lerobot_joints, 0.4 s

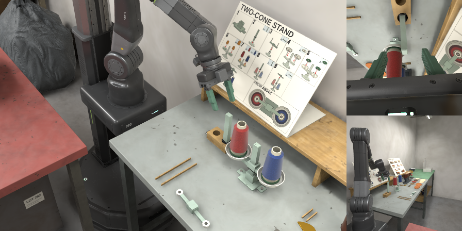R joints -26 14 106 -22 34 41, 516 99 985, 50 0 -87, 0 100 0, 64. Torso joints 372. Base. Camera 1271 -694 1888, -59 46 -66, 61 79 -1
{"j1.pos": -25.5, "j2.pos": 13.9, "j3.pos": 106.4, "j4.pos": -22.4, "j5.pos": 34.1, "j6.pos": 41.5, "grip.pos": 59, "t1.pos": 372.2, "forward.pos": 0.0, "left.pos": 0.0, "turn_left.pos": 0.0}

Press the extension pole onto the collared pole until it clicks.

{"j1.pos": -23.5, "j2.pos": 21.4, "j3.pos": 107.2, "j4.pos": -27.7, "j5.pos": 25.9, "j6.pos": 45.9, "grip.pos": 32, "t1.pos": 372.2, "forward.pos": 0.0, "left.pos": 0.1, "turn_left.pos": 0.0}
